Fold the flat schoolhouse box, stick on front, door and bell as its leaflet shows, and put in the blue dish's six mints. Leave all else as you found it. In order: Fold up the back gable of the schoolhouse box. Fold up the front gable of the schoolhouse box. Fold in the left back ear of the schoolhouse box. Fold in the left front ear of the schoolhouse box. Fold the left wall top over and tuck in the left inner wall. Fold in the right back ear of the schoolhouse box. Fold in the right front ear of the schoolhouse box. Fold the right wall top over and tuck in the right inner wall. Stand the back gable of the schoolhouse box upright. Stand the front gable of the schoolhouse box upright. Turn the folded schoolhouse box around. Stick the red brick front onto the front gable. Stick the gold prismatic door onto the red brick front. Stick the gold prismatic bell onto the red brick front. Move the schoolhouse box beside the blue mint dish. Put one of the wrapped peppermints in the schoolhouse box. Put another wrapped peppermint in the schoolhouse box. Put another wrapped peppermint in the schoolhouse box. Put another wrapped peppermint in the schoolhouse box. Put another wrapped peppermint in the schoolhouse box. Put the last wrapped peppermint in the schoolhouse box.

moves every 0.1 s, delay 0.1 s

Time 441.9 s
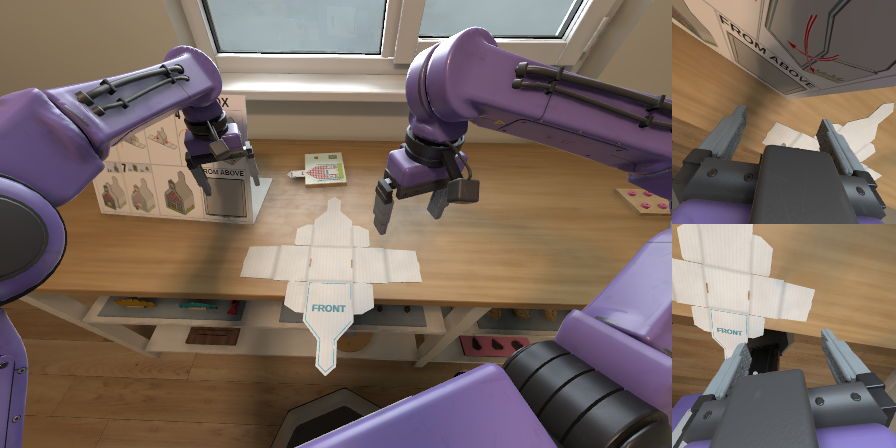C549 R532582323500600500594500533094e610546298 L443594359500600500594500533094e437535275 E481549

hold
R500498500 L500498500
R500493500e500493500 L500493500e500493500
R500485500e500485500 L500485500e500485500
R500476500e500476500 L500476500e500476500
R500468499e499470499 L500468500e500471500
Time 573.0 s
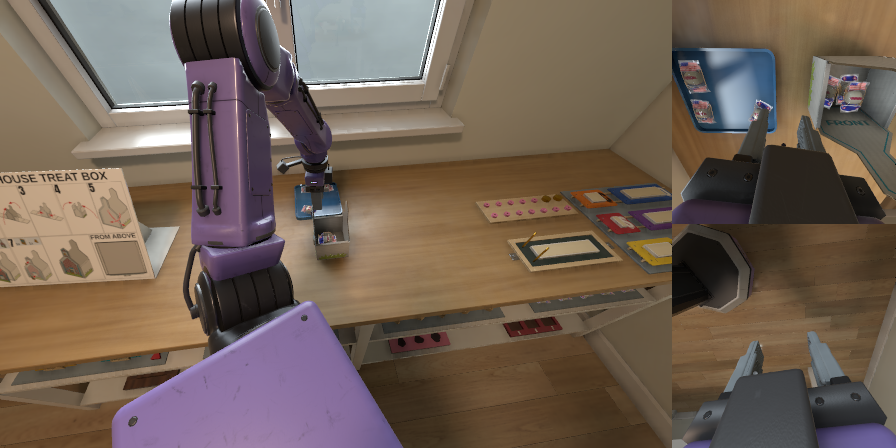C549 R612606218500600500597500523060e595564137 L484638394500600499488499401040e468525338 E558549

L483520520501517500500
L492511510
hold
hold
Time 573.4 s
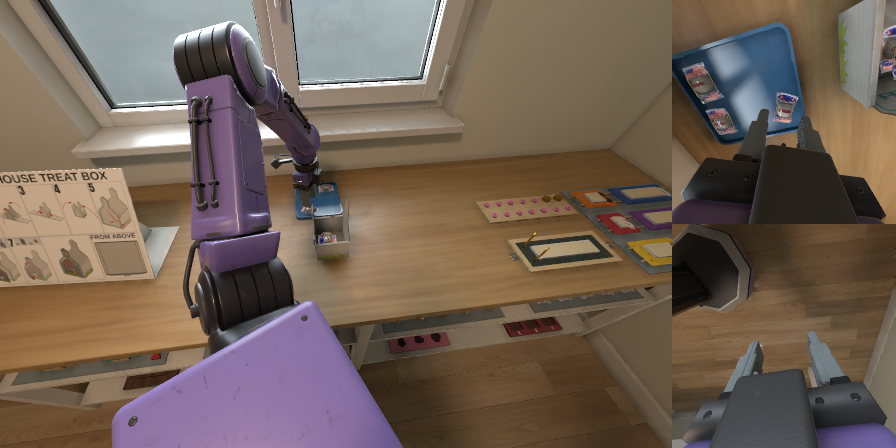C549 R612606218500600500597500523060e595564137 L479644401500600499470499405040e465531342 E558549

hold
hold
L499508500500499500500
L498515500500497500500
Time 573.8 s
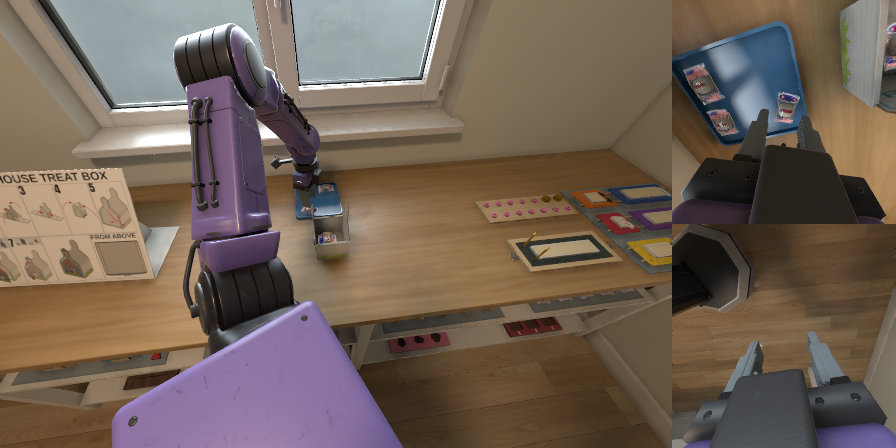C549 R612606218500600500597500523060e595564137 L479645401500600500470500405040e465531343 E558549

L498522500
L498524500500497500500
L499523500
L499519500
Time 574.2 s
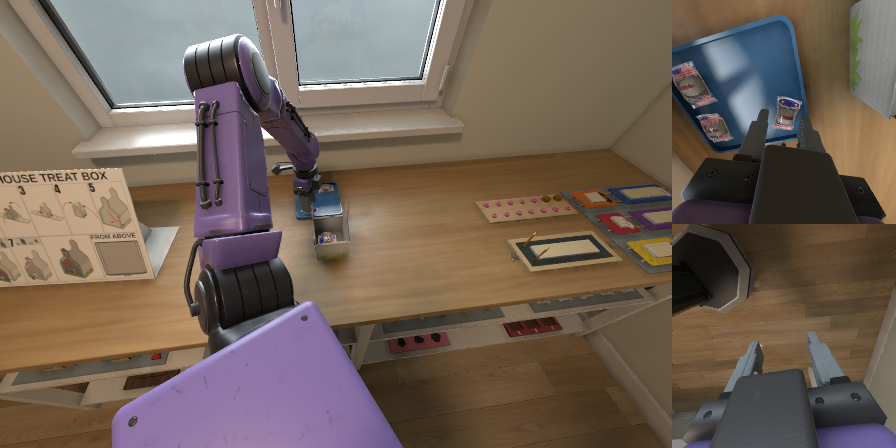C549 R612606218500600500597500523060e595564137 L478651401500600499473499404040e465535346 E558549

L500513500
L500507500
hold
hold
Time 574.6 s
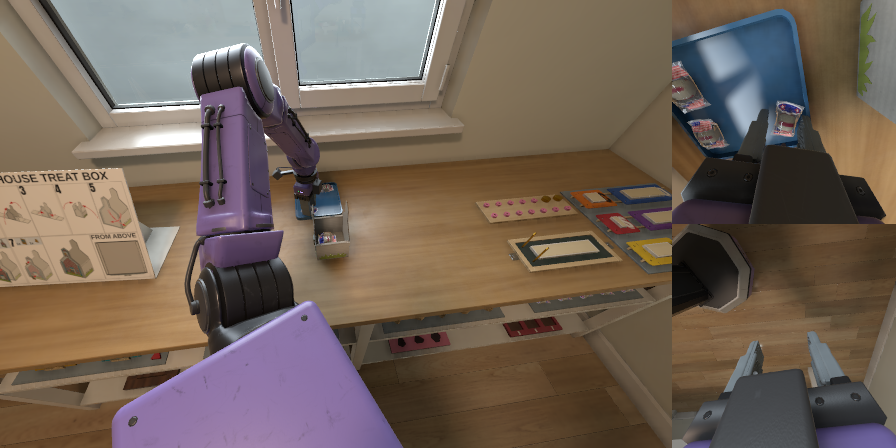C549 R612606218500600500597500523060e595564137 L478654401500600499473499404040e465537347 E558549

hold
L500503500500500500460
hold
L500503500501500500500
hold
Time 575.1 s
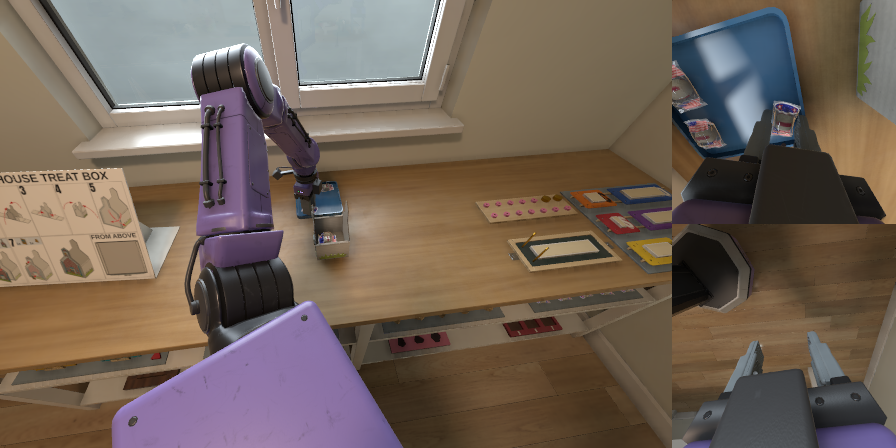C549 R612606218500600500597500523060e595564137 L478654401500600499473499404032e465537347 E558549

hold
hold
L500496500
L501487499500499500500
L507475495500495500500
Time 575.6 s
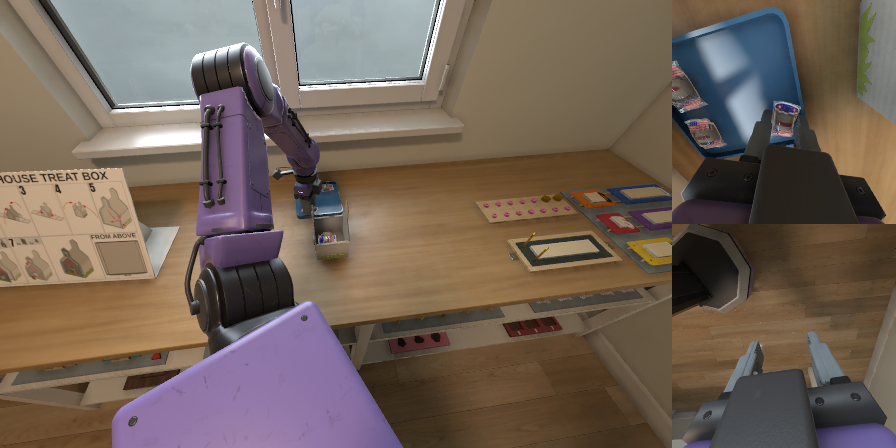C549 R612606218500600500597500523060e595564137 L478654401500600500473500404032e465536346 E558549

L514463489500489500500
L524457478500480500500
L531454469500474500500
L534459460499472500500
